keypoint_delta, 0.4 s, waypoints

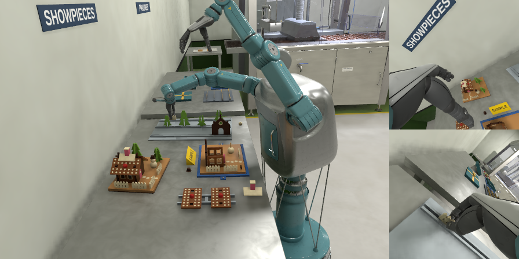R -189 671 1821, 0 100 0, 12 0 99, 2, tips 15 39 124, 21 55 125, 4 56 125. L -4 187 1305, -6 100 -1, 98 6 20, 96, tips 15 12 123, 21 -106 124, 4 -106 125. Base. Camera 711, -2 39 92, 100 6 0

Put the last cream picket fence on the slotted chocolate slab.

R500491500500500504499500496t501509497i500493498m500496498 B500500500
